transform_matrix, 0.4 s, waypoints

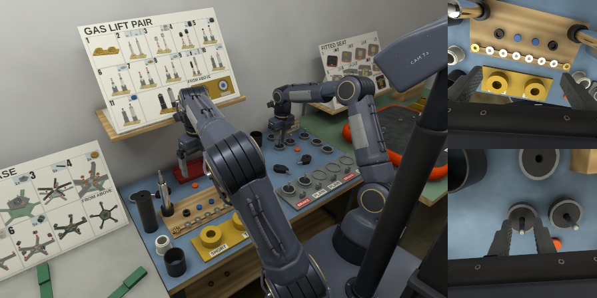R 559 -321 803, 0 0 -100, -12 -99 0, 30. L 474 161 963, 0 0 -100, 0 -100 0, 110. Base. Camera -136 539 1507, 65 -51 -56, -63 -77 -4
right matrix: 0.993 -0.121 0.001 0.559 -0.121 -0.993 0.000 -0.321 0.001 0.000 -1.000 0.803; gripper: 0.030
left matrix: 1.000 0.000 -0.002 0.474 0.000 -1.000 0.001 0.161 -0.002 -0.001 -1.000 0.963; gripper: 0.110
base: 0.000 0.000 0.000

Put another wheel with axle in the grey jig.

right matrix: 0.993 -0.122 0.000 0.559 -0.122 -0.993 0.000 -0.321 0.000 0.000 -1.000 0.799; gripper: 0.000
left matrix: 1.000 0.000 -0.001 0.474 0.000 -1.000 0.001 0.161 -0.001 -0.001 -1.000 0.963
